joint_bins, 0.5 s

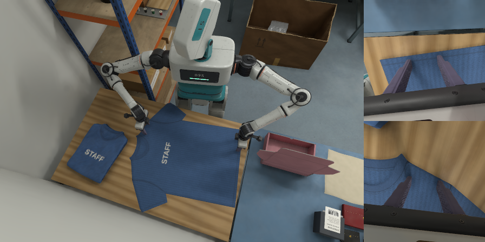R joints 23 75 -50 125 -116 77 -40, 312 -339 20, 0 0 -100, -100 6 0, 64. L joints 91 61 -124 119 -106 62 -32, 352 282 20, -1 -1 -100, 100 -6 -1, 64. Torso joints 388. Base. Camera 835 65 1397, -40 -11 -91, -14 99 -6

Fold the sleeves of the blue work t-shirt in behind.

127 127 127 127 126 127 128 127 125 126 127 126 126 125 129 128 128 128 128 128
